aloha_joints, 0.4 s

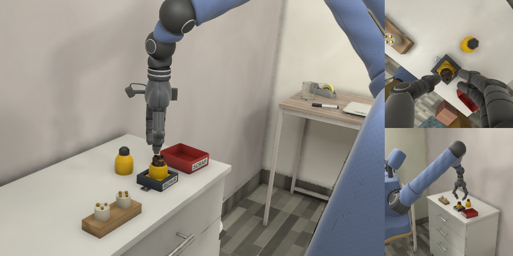R joints 137 16 -125 113 -55 33 -137, 670 -3 120, 1 -1 -100, 77 -64 2, 36, tips 0 -29 175, 15 30 177, -15 30 177. Torso joints 460. Base. Camera -102 736 553, 62 -71 -34, -74 -67 7
[2.387, 0.271, -2.187, 1.965, -0.954, 0.574, -2.389, 0.24, 0.000, -0.029, 0.175, 0.015, 0.030, 0.177, -0.015, 0.030, 0.177, 0.460, 0.000, 0.000, 0.000]

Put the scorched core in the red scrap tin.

[2.350, 0.275, -2.194, 2.004, -0.937, 0.520, -2.356, 0.29, 0.000, -0.034, 0.177, 0.015, 0.033, 0.178, -0.015, 0.032, 0.178, 0.459, 0.000, 0.000, 0.000]
